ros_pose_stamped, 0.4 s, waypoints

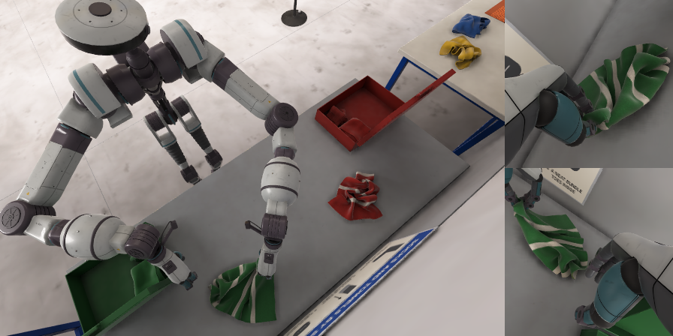R 714 -290 1004, -9 0 -100, 100 -1 -9, 56, tips 22 20 153, 30 96 154, 5 96 154. L 882 -32 922, 0 1 -100, -72 69 0, 0, tips 22 -50 152, 30 -73 153, 6 -69 154. Base. Camera 942 -53 1988, -38 20 -90, 58 81 -7
right_pose: {position: {x: 0.7138, y: -0.2897, z: 1.0040}, orientation: {x: -0.709, y: -0.703, z: 0.031, w: 0.034}}
right_gripper: {position: 0.0556}
right_thumb: {thumb_x: 0.0215, thumb_y: 0.0199, thumb_z: 0.1534}
right_index: {index_x: 0.0300, index_y: 0.0956, index_z: 0.1545}
right_middle: {middle_x: 0.0055, middle_y: 0.0962, middle_z: 0.1543}
left_pose: {position: {x: 0.8817, y: -0.0319, z: 0.9219}, orientation: {x: -0.393, y: 0.920, z: 0.004, w: 0.003}}
left_gripper: {position: 0.0001}
left_thumb: {thumb_x: 0.0219, thumb_y: -0.0502, thumb_z: 0.1517}
left_index: {index_x: 0.0299, index_y: -0.0727, index_z: 0.1534}
left_middle: {middle_x: 0.0055, middle_y: -0.0686, middle_z: 0.1541}
base: {forward: 0.0000, left: 0.0000, turn_left: 0.000}

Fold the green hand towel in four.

right_pose: {position: {x: 0.7134, y: -0.2894, z: 1.0042}, orientation: {x: -0.712, y: -0.700, z: 0.032, w: 0.035}}
right_gripper: {position: 0.0559}
right_thumb: {thumb_x: 0.0217, thumb_y: 0.0201, thumb_z: 0.1534}
right_index: {index_x: 0.0303, index_y: 0.0955, index_z: 0.1542}
right_middle: {middle_x: 0.0056, middle_y: 0.0955, middle_z: 0.1542}
left_pose: {position: {x: 0.8691, y: 0.0019, z: 0.9219}, orientation: {x: -0.392, y: 0.920, z: -0.008, w: 0.009}}
left_gripper: {position: 0.0000}
left_thumb: {thumb_x: 0.0251, thumb_y: -0.0764, thumb_z: 0.1398}
left_index: {index_x: 0.0293, index_y: -0.0569, index_z: 0.1474}
left_middle: {middle_x: 0.0066, middle_y: -0.0591, middle_z: 0.1492}
base: {forward: 0.0001, left: 0.0001, turn_left: 0.000}
